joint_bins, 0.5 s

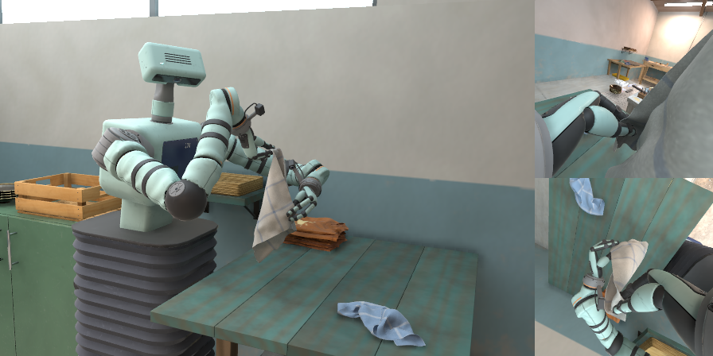R joints 70 35 -20 129 121 -120 -114, 400 -3 1177, 39 91 -17, -9 -14 -99, 0, tips 11 33 106, 18 41 105, 3 43 107. L joints 61 42 -49 98 112 -48 46, 475 -39 1014, -46 -71 -53, -83 55 -1, 0, tips 13 -32 106, 19 -42 106, 2 -42 106. Torso joints 249. Base. Camera 926 -1256 1324, -39 91 -16, 92 40 3

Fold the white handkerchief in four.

138 117 107 133 123 129 135 0 128 128 128 128 128 128 128 128 128 158 128 128 104 157 74 96 0 128 128 128 128 128 128 128 128 128 128 128 128 128
